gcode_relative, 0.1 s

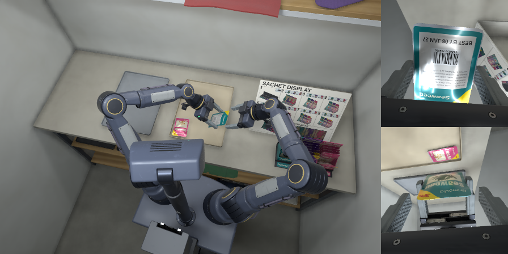R 419 -78 270, 0 71 -70, -100 0 0, 89. L 420 -15 225, 0 -70 -71, 100 0 0, 79. Base. Camera -159 -134 1305, 41 19 -89, 32 -95 -5

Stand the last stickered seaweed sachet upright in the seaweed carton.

T1 G91 G1 X0.1 Y4.3 Z-5.5
T2 G91 G1 X0.0 Y0.0 Z0.0 A0.0 B0.0 C0.0 S74.1
